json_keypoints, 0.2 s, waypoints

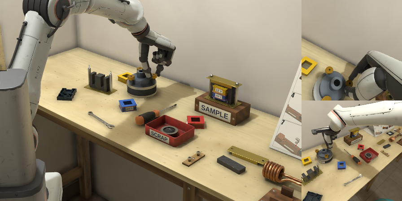R 644 -422 87, 2 1 -100, 56 -83 0, 8, tips 20 45 176, 22 87 178, 9 64 89, -14 60 80, -31 59 72. Base. Camera -1066 -263 799, 90 -8 -43, -8 -100 1
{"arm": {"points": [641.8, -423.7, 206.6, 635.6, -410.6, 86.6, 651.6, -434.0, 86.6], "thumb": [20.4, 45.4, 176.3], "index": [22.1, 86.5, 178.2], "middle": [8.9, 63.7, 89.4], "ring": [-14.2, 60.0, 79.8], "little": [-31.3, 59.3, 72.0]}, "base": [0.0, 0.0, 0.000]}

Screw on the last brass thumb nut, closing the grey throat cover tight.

{"arm": {"points": [643.3, -422.4, 206.5, 640.6, -412.9, 86.5, 648.0, -431.5, 86.5], "thumb": [22.8, 56.8, 173.4], "index": [23.9, 73.9, 174.5], "middle": [9.1, 63.2, 89.9], "ring": [-14.4, 60.4, 79.6], "little": [-30.8, 59.4, 71.8]}, "base": [0.1, 0.0, 0.000]}
